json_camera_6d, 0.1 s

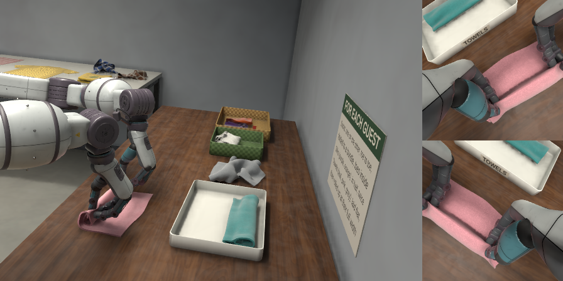R -301 183 1067, -57 71 41, 81 56 17, 2, tips 22 42 154, 30 66 155, 6 63 155. L -272 127 1234, -60 75 27, -78 -63 4, 2, tips 22 -45 154, 30 -69 155, 6 -66 155. Base. Camera 1402, 9 -94 -33
{"right": {"position": [-0.301, 0.183, 1.067], "rotation": [0.111, -0.429, 0.896, 0.812, 0.559, 0.167], "gripper": 0.002, "thumb": [0.022, 0.042, 0.154], "index": [0.030, 0.066, 0.155], "middle": [0.006, 0.063, 0.155]}, "left": {"position": [-0.272, 0.127, 1.234], "rotation": [-0.201, 0.187, -0.962, -0.776, -0.630, 0.040], "gripper": 0.002, "thumb": [0.022, -0.045, 0.154], "index": [0.030, -0.069, 0.155], "middle": [0.006, -0.066, 0.155]}, "base": [0.000, 0.000, 0.000]}

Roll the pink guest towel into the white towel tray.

{"right": {"position": [-0.295, 0.190, 1.067], "rotation": [0.110, -0.440, 0.891, 0.781, 0.593, 0.197], "gripper": 0.000, "thumb": [0.022, 0.058, 0.149], "index": [0.029, 0.056, 0.152], "middle": [0.006, 0.056, 0.153]}, "left": {"position": [-0.265, 0.134, 1.236], "rotation": [-0.201, 0.173, -0.964, -0.740, -0.672, 0.033], "gripper": 0.000, "thumb": [0.022, -0.061, 0.148], "index": [0.029, -0.058, 0.151], "middle": [0.006, -0.060, 0.153]}, "base": [0.000, 0.000, 0.000]}
